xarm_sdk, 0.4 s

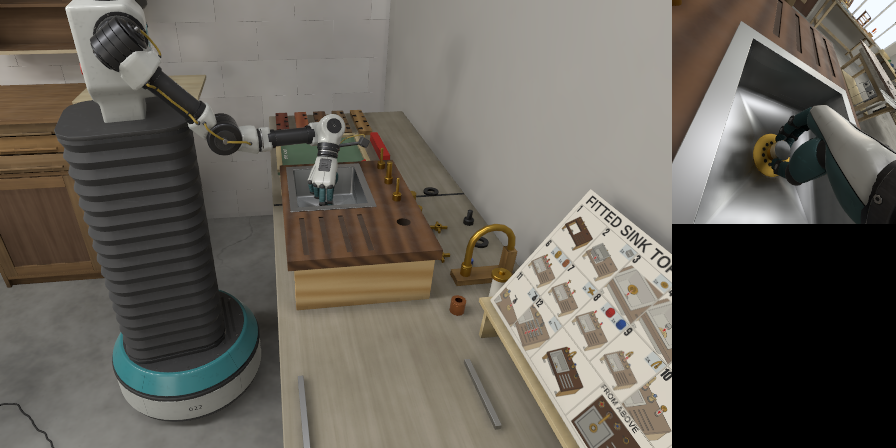R 492 -317 88, 0 0 -100, -49 -87 0, 22, tips 14 28 124, 24 65 125, 6 65 125, -10 42 56, -22 42 51. Base. Camera 136 -1468 786, 26 80 -54, 95 -31 1
arm.set_servo_cartesian([492.5, -317.1, 88.1, -179.9, 0.1, -29.1])
arm.set_gripper_position(195)
arm.move_thumb(14.3, 28.0, 124.2)
arm.move_index(23.6, 65.3, 125.4)
arm.move_middle(6.1, 64.6, 125.2)
arm.move_ring(-9.9, 42.1, 56.0)
arm.move_little(-21.9, 41.5, 50.9)
base.move(0.0, 0.0, 0.0)

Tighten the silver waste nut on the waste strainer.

arm.set_servo_cartesian([492.7, -317.3, 90.2, -180.4, 0.4, -40.7])
arm.set_gripper_position(66)
arm.move_thumb(18.6, 48.1, 118.1)
arm.move_index(21.9, 54.5, 122.4)
arm.move_middle(6.3, 55.1, 121.2)
arm.move_ring(-10.4, 41.6, 56.6)
arm.move_little(-21.6, 41.5, 50.7)
base.move(0.2, 0.2, 0.0)
